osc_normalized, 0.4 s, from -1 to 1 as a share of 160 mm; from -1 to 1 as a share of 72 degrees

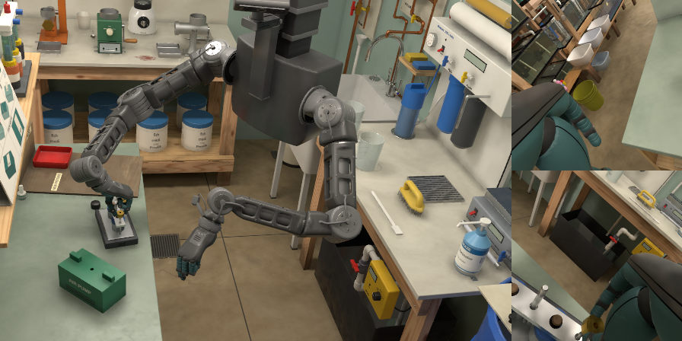R 494 -192 132, 0 -1 -100, -93 36 0, 8, tips 15 32 124, 16 64 125, 6 45 63, -10 44 55. L 553 202 188, 1 1 -100, -98 -18 -1, 16, tips 15 -25 124, 15 -69 126, 7 -43 74, -10 -40 66. Base. Camera 1422 1078 1342, -66 -52 -54, -68 73 12

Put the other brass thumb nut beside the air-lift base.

[0.127, -0.131, -0.044, -0.002, -0.002, -0.421, 1.00, 0.000, 0.000, 0.000, 0.000, 0.000, 0.000, 0.000, 0.000, 0.000, 0.000, 0.000, 0.000, 0.000, 0.000, 0.000, 0.000, 0.000, 0.000, 0.68, 0.000, 0.000, 0.000, 0.000, 0.000, 0.000, 0.000, 0.000, 0.000, 0.000, 0.000, 0.000, 0.000, 0.000, 0.000]
